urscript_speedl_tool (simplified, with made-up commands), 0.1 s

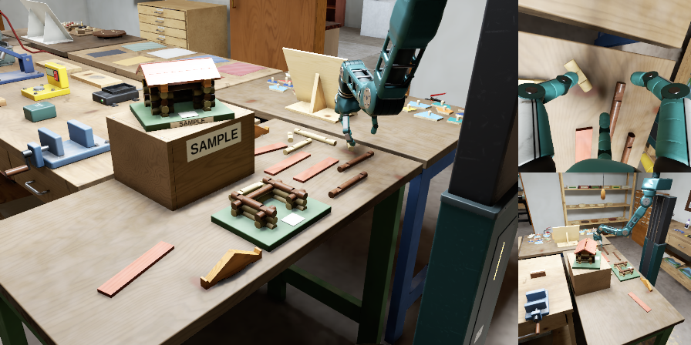R 335 584 1493, 34 94 -2, 43 -18 -88, 84, tips 0 -51 152, 44 25 152, -44 25 152. Base. Camera 648, 0 44 90, 100 -1 0

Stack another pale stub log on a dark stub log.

speedl(in_tool([0.029, -0.074, 0.029, 0.00, 0.00, 0.00]), a=5)
rq_move(109)
set_thumb([0.000, 0.000, 0.000])
set_index([0.000, 0.000, 0.000])
set_middle([0.000, 0.000, 0.000])
set_base([0.000, 0.000, 0.00])
